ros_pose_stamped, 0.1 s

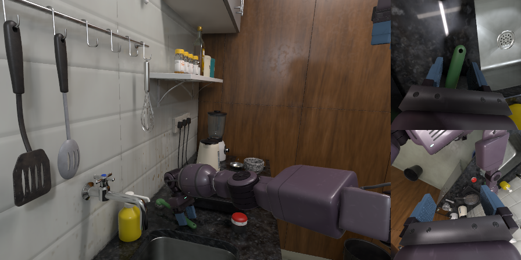R 315 39 694, 0 0 -100, 0 100 0, 94. L 767 373 24, -39 -18 -90, -41 91 -1, 52. Camera 17 784 568, 85 -49 -20, -49 -87 4
right_pose: {position: {x: 0.3151, y: 0.0387, z: 0.6943}, orientation: {x: 0.000, y: 1.000, z: 0.000, w: 0.001}}
right_gripper: {position: 0.0940}
left_pose: {position: {x: 0.7674, y: 0.3733, z: 0.0239}, orientation: {x: 0.202, y: -0.955, z: 0.048, w: 0.213}}
left_gripper: {position: 0.0519}

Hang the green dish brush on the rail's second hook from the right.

right_pose: {position: {x: 0.3153, y: 0.0384, z: 0.6943}, orientation: {x: 0.000, y: 1.000, z: 0.000, w: 0.001}}
left_pose: {position: {x: 0.7676, y: 0.3726, z: 0.0209}, orientation: {x: 0.202, y: -0.955, z: 0.048, w: 0.213}}
